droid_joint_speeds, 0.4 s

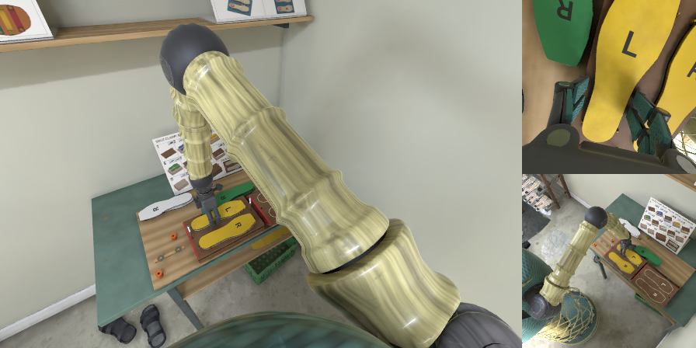R joints 117 -12 3 96 6 -21 88, 742 -87 67, 0 -1 -100, -99 -15 0, 74. Torso joints 789. Base. Camera 126 -37 844, 67 -32 -67, -43 -90 0

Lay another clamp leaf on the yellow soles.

[0.17, 0.03, 0.03, 0.13, -0.03, 0.01, 0.03, 0.34, 0.001, 0.000, 0.000, 0.000]
